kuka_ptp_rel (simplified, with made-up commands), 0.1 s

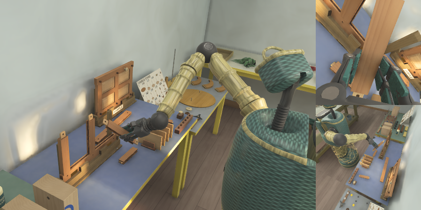R joints 123 25 53 126 47 68 82, 730 -13 166, 79 0 -62, 34 -84 43, 41. Torso joints 529. Base. Camera 88 1049 995, 36 -81 -46, -89 -45 8

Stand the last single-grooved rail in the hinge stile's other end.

PTP_REL {A1 -0.73, A2 0.71, A3 0.03, A4 0.36, A5 -3.81, A6 1.63, A7 3.40}
GRIP(27.2)
